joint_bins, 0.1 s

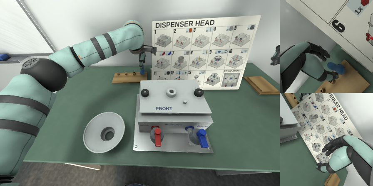R joints 107 102 -58 109 132 -87 38, 531 -313 222, 0 0 -100, 91 42 0, 31, tips 12 18 104, 20 61 105, 5 61 105. L joints 108 43 -69 70 88 -87 79, 732 91 79, 0 0 -100, -100 0 0, 42, tips 13 -12 105, 20 -66 105, 5 -67 105. Torso joints 97. Base. Camera 262 13 385, 64 14 -75, 15 -99 -6

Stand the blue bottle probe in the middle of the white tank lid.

128 128 128 128 128 128 128 98 128 128 128 128 128 128 128 128 128 123 128 127 130 122 134 128 134 128 128 128 128 128 128 128 128 128 128 128 128 128
